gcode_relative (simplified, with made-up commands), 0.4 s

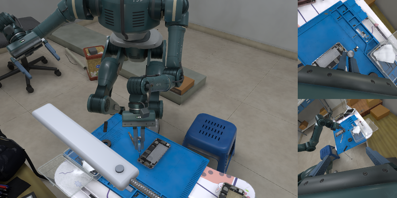R 435 -238 755, 34 72 -60, 78 -57 -24, 110. L 593 141 563, 48 9 -87, 17 -99 -1, 9. Camera 1133 235 1196, -78 -9 -61, -13 99 2

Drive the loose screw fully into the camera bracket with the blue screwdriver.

T2 G91 G1 X0.9 Y3.4 Z0.0 A-0.3 B0.0 C-23.1 S0.0
